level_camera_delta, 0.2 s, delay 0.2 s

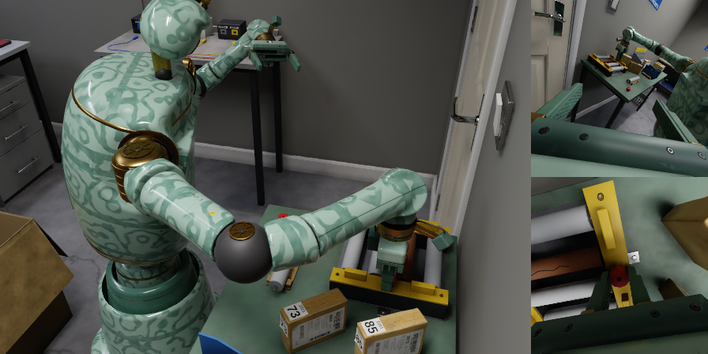R 208 693 656, 0 100 0, -31 0 -95, 27. L 16 523 1349, 27 17 -95, -94 -17 -30, 110. Base. Camera 760, -2 56 83, 100 4 0

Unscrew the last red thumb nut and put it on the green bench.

R503499500500391500474 L501500500 B500500500
